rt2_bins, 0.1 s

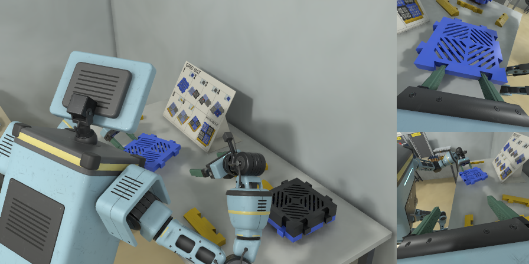R 364 -293 1089, 21 87 -45, 98 -21 6, 110. L 559 256 870, 6 -80 -59, -100 -7 0, 78. Base. Camera -693 -1036 1978, 69 51 -51, 58 -81 -3

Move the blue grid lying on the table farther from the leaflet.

0 128 128 128 128 128 128 0 128 128 128 128 128 128 116 127 116 132
